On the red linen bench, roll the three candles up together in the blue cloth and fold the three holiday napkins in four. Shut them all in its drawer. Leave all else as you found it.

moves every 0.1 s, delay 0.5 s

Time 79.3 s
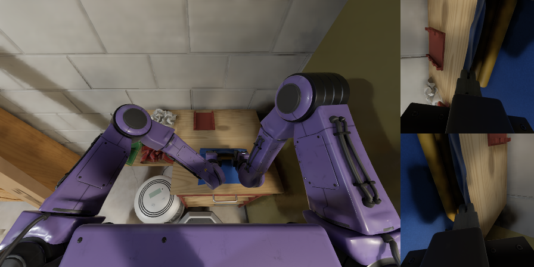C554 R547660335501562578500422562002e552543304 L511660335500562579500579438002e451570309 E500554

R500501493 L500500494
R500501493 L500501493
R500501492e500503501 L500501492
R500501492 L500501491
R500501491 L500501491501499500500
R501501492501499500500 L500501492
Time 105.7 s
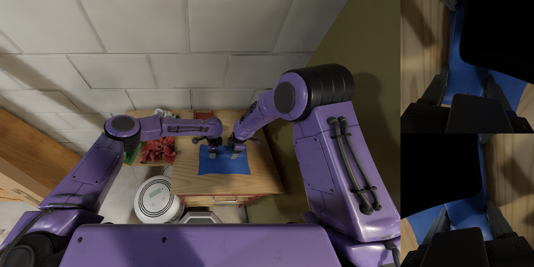C554 R543668341494600500500500600064e547539302 L515668341505600499500499400064e441582310 E500554

hold
hold
hold
hold
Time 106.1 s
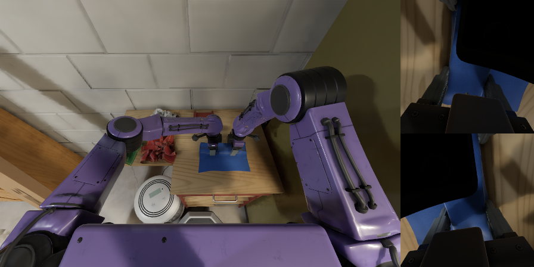C554 R543667345494600500500500600064e546540302 L515667345505600500500500400064e442582310 E500554

hold
R499501501
hold
hold
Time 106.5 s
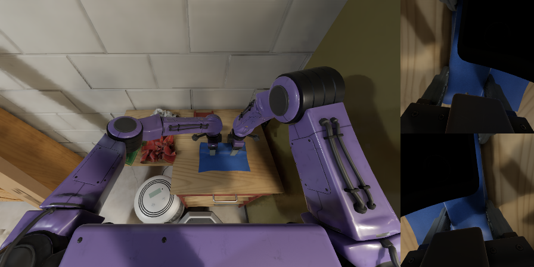C554 R543667345494600500500500600064e546540302 L515667345505600500500500400064e442582310 E500554

hold
R500501501500499499512 L501501500500500500512
hold
R501498501 L501498501
R501493501 L500493501
R501487501 L500487501
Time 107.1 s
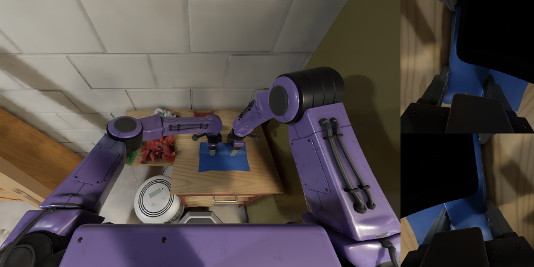C554 R543667345494600500500500600064e546540302 L515667345505600500500500400064e442582310 E500554

R500484501 L500484501
R500484501 L500484501
R500486501500500500478 L500486501500500500477
R500491503 L500490503
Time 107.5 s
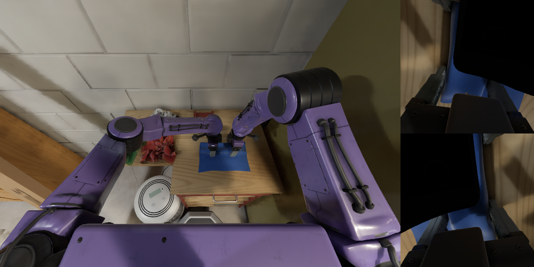C554 R543667345495600500499500600076e545540301 L515667345505600500500500400076e442582310 E500554

R500494505500500500469 L500495505500500500460
R500498507 L500498506500500500478
R500499507499500500479 L500499507500500500475
R500500507 L500499507
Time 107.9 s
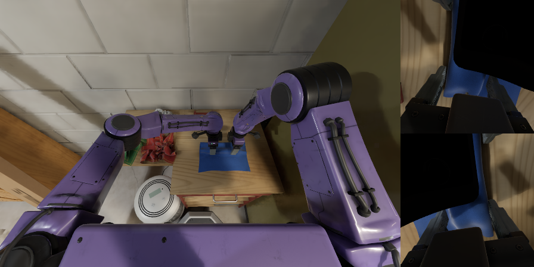C554 R543662345495600500499500600075e545536300 L515662345505600500500500400076e442579310 E500554

R500500507 L500500507
R500503505 L500503505e502507499
R500506504 L500506504
R500509502 L500509502
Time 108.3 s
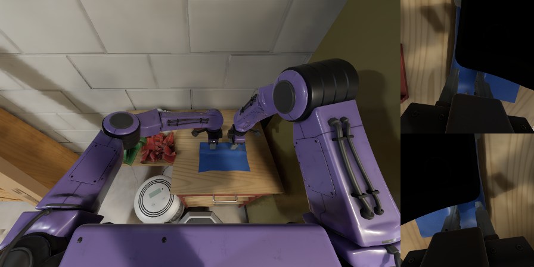C554 R543660347495600500499500600016e545536300 L515660347505600500500500400017e442578310 E500554

R500510501 L500510501
hold
hold
hold
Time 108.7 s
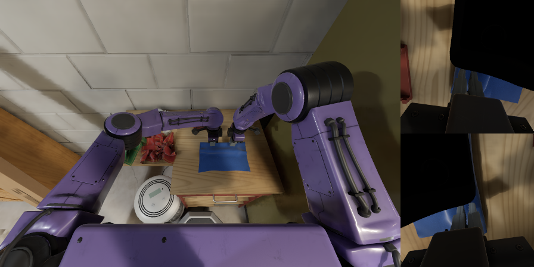C554 R543661349495600499499501600008e545538300 L515661349505600500500500400009e443579310 E500554

L500500500500500500497
hold
L500500501500500500508
L500500500
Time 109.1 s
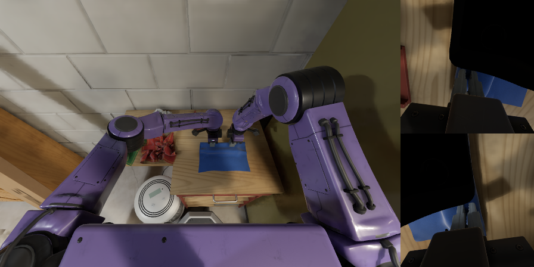C554 R543664350495600499499501600008e546540302 L515664349505600500500500400009e444582310 E500554

hold
hold
hold
hold
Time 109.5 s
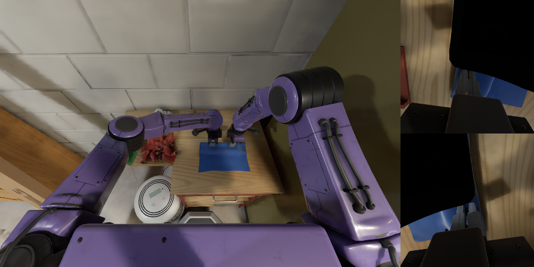C554 R543664350495600499499501600008e546540302 L515664350505600500500500400001e444582310 E500554

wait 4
R500501499 L500501500
L500502500
hold
R500501500 L500502500
hold
R500501499 L500502499
R500501495 L500502495
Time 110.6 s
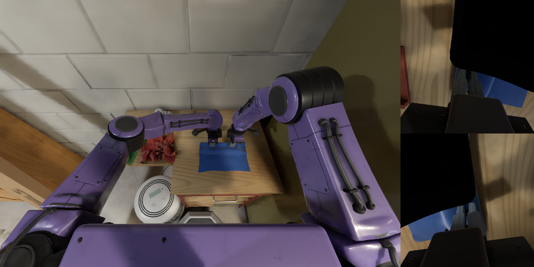C554 R543664350495600499499501600008e546540302 L515664350505600500500500400008e444582310 E500554

R500501492 L500502492
R500502491 L500502491
R500502490 L500502491
R500501490 L500501490
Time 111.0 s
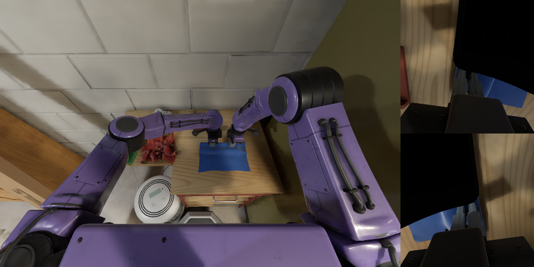C554 R543664350495600499499501600008e546540302 L515664350505600500500500400008e444582310 E500554

R500501490 L500502490
R500501490 L500502490
R500502490 L500502490
R500502490 L500502490
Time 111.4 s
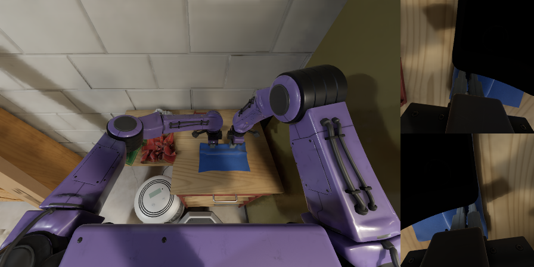C554 R543664347496600500499500600008e546539302 L515664347505600500500500400008e443581310 E500554

R500501490 L501502490
R500501490 L501501491
R501501490 L501501490
R501501490 L500502490
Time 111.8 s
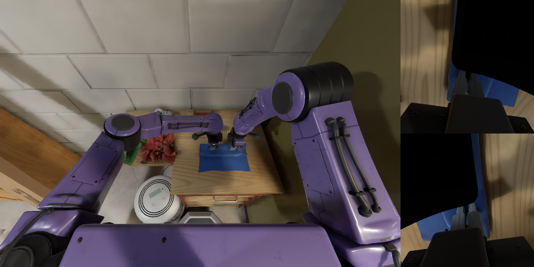C554 R543664344496600500499500600008e546538301 L515664344505600501500501400008e442580310 E500554

R500501490 L500502490
R500502490 L500502490
R500502490 L500502490
R500502490 L500502490
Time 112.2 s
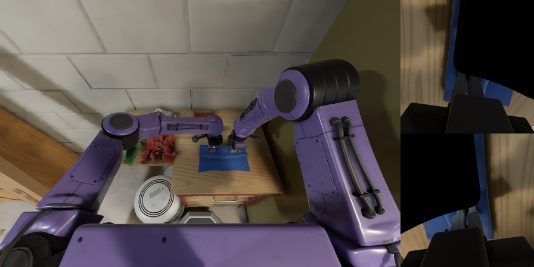C554 R543664340495600499499500600008e546536300 L516664341505600500500500400008e441579310 E500554

R500502490 L500502490
R500502490 L500502490
R501502490 L500502490
R501502490 L500502490
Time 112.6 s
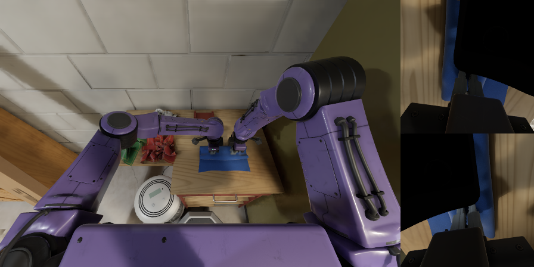C554 R543664337496600500499500600008e547534299 L516664337505600500500500400008e440577311 E500554

R501502492 L500503492
L500503495
hold
hold
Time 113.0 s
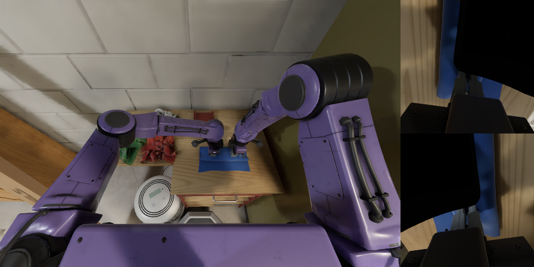C554 R543664333496600499499501600008e547533298 L516664334505600500500501400008e439576311 E500554

hold
hold
hold
R500502502 L500502502
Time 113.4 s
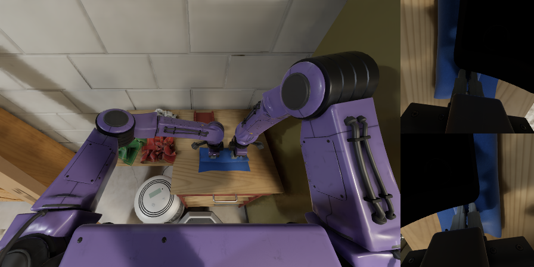C554 R543664331496600499499501600008e547532298 L516664331505600500500500400008e439576311 E500554

R500502505 L500502505
R500502509 L500502509
R501502511 L500502511
R501502512 L500502511
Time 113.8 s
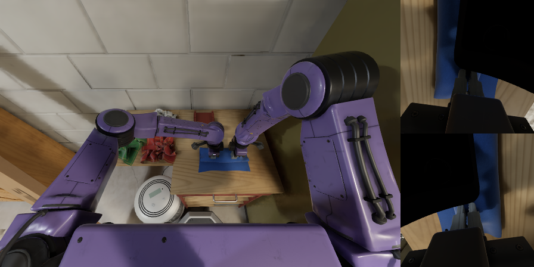C554 R543664331495600499499501600008e547532298 L516664331505600500500500400008e439576311 E500554

R500502512 L500502511
R500502512 L500502512
R500501512 L500502512
R500501512 L500502512
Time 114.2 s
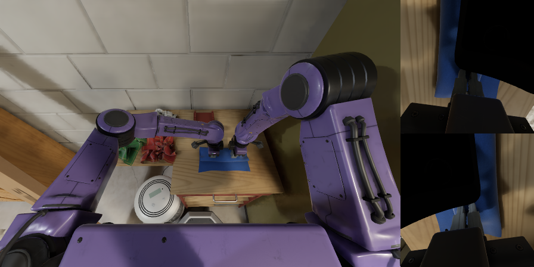C554 R543664333495600499499501600008e547533298 L515664333505600500500500400008e439576311 E500554

R500501512 L500501511
R500502512 L500501511
R500501512 L500501511
R500501511 L500501511
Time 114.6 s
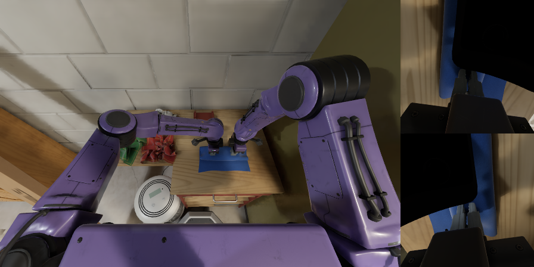C554 R543664337495600499499501600008e547534299 L515664337505600500500500400008e440576311 E500554

R500501511 L500501512
R500501511 L500501512
R500501512 L500502512
R500502512 L500502512
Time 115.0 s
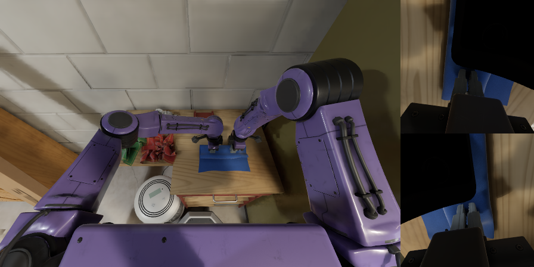C554 R543664341495600499499501600008e547536300 L515664341505600500500500400008e441577310 E500554

R500502511 L500502511
R500501511 L500502511
R500502511 L500502511
R500502511 L500502511
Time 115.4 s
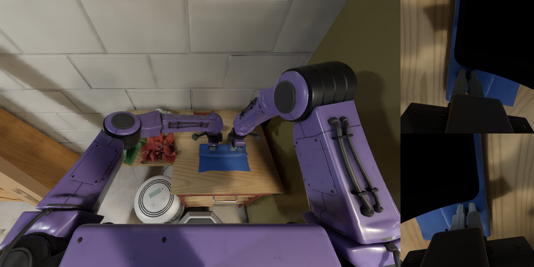C554 R543664345495600499499501600008e547538301 L515664345505600500500500400008e443578310 E500554

hold
hold
R500501501
hold
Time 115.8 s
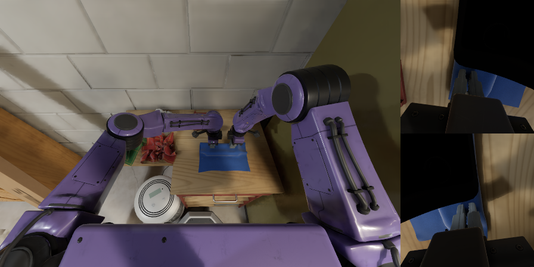C554 R544664348496600499499501600008e547539302 L515664348505600500500500400008e444579310 E500554

hold
R500498500 L500498500
R500496499501501501500 L500495500
R500493499 L500493499
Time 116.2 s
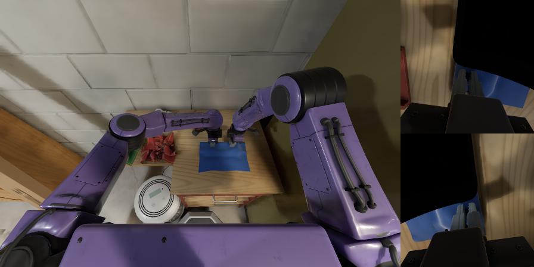C554 R544664350496600499499501600008e547540302 L515664350505600500500500400008e445579310 E500554

R499493497 L500492497
R499494491 L500494490
R499497484 L499497484
R500499479 L499499479e489495501
R500500477 L500500477499500499500
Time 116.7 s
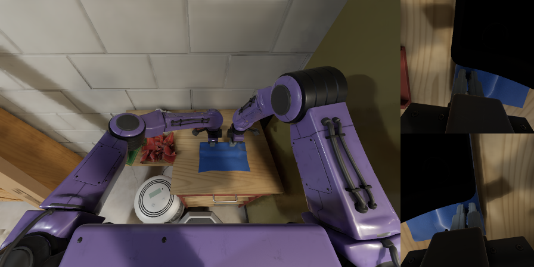C554 R544663350495600500500500600008e547539302 L515663350505600500500500400008e445578310 E500554

R501502482 L500502482
R500504488 L500503489
R500506494 L500505495
R500506497 L500506497
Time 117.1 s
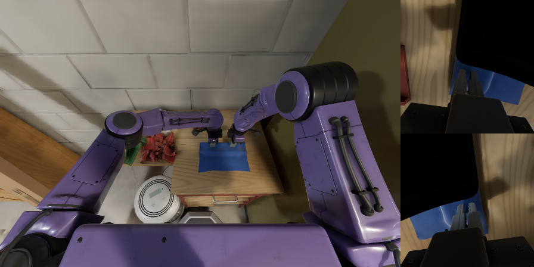C554 R543662348495600500500500600008e547537301 L515662348505600500500500400008e443577310 E500554

hold
R500502499
L500501499
hold
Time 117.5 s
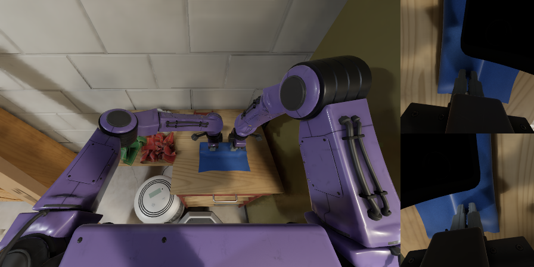C554 R543662341495600501500499600008e548534299 L515662341506600500500500400008e441576311 E500554

hold
hold
hold
hold
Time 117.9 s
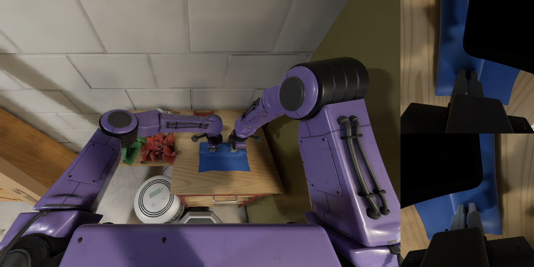C554 R543663340495600500500500600008e548535299 L515663340506600500500500400008e441576310 E500554

R500501500 L500501500
L500502500
R500502501
R500502503 L500502503
R500502506 L500503506
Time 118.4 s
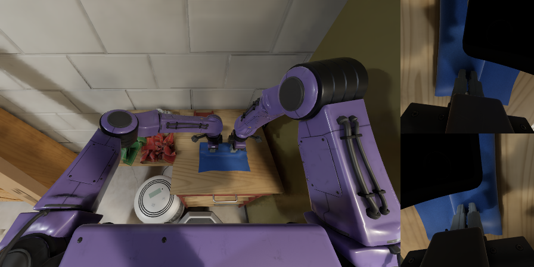C554 R543664340495600500500500600008e548535300 L515664340506600500500500400008e441576310 E500554

R500501509 L500502509
R500501510 L500502510
R500502511 L500502511
R500502511 L500502511
R500501510 L500502510
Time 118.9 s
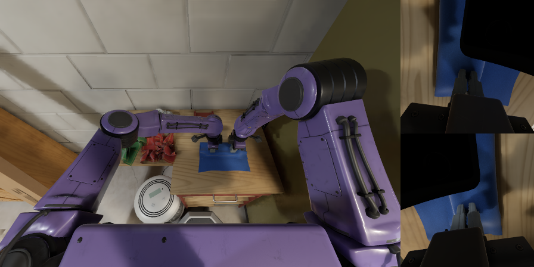C554 R543664341495600500500500600008e548535300 L515664341506600500500500400008e441577311 E500554

R500501510 L500502510
R500502511 L500502511
R500502511 L500501511
R500502511 L500502511
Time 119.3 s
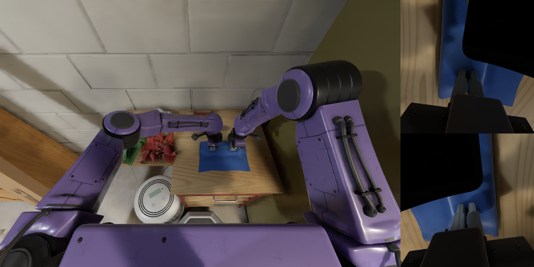C554 R543664344495600500500500600008e548537301 L515664344506600500500500400008e442577311 E500554

R500501511 L500502511
R500502510 L500501511
R500502510 L500501511
R500502511 L500502511
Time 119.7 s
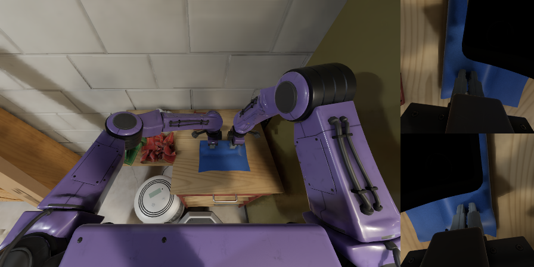C554 R543664348495600500500500600008e548539302 L515664348506600500500500400008e444578310 E500554

R499502511 L500502511
R500502511 L500502511
R500502510 L500502511
R500502508 L500502508
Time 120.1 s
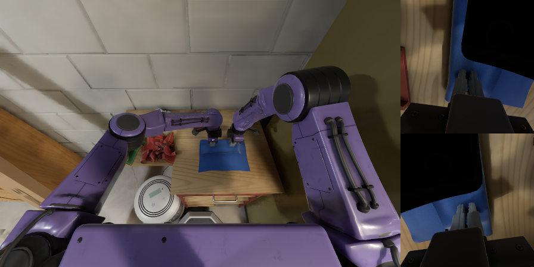C554 R543664351495600500500500600008e548540303 L515664351506600500500500400008e446579310 E500554

hold
hold
hold
hold
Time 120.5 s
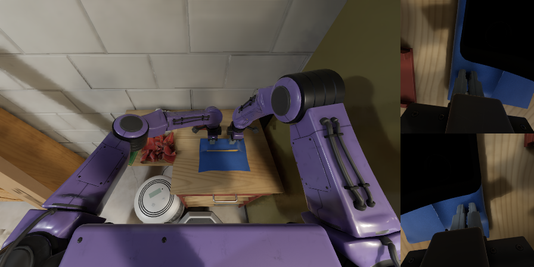C554 R543664354495600500500500600008e548542304 L515664354506600500500500400008e448580310 E500554

hold
R500502497 L500502498
R500502494 L500502495
R500502492 L500502492
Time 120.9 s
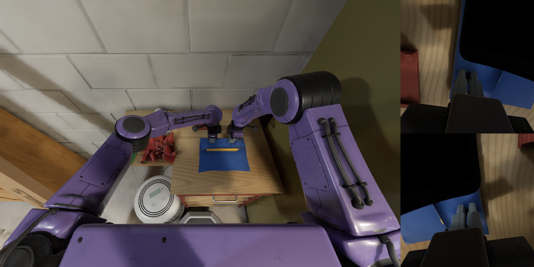C554 R543664356495600500500500600008e548543304 L516664356506600500500500400008e449581310 E500554

R500502492 L500501491
R500502491 L500502492
R500502491 L500502492
R500502491 L500501492
R500502492 L500501492
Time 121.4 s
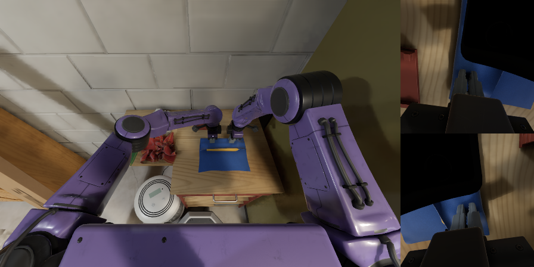C554 R543664355495600500500500600008e548543304 L516664356506600500500500400008e448580310 E500554

R500501494 L500502494
hold
hold
hold
